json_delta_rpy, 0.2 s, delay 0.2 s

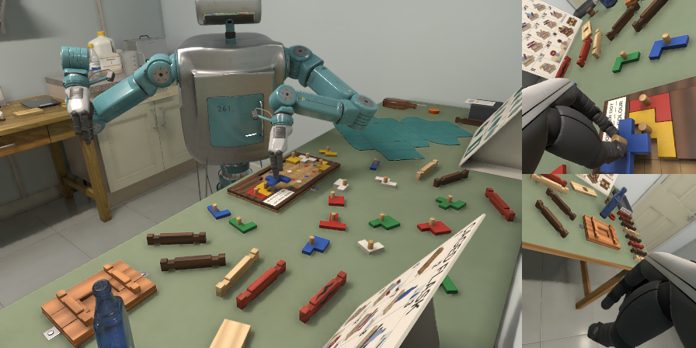R 380 -441 975, 0 0 -100, 100 0 0, 12, tips 15 28 125, 15 65 126, 7 43 74. L 465 71 845, 0 0 -100, -96 28 0, 1, tips 16 -36 125, 16 -59 126, 7 -44 69. Base. Camera 1410 -153 1310, -89 17 -43, 20 98 -3

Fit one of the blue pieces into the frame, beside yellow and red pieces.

{"left": {"position": {"x": 0.3, "y": 0.7, "z": -3.8}, "grip": 0.00}}
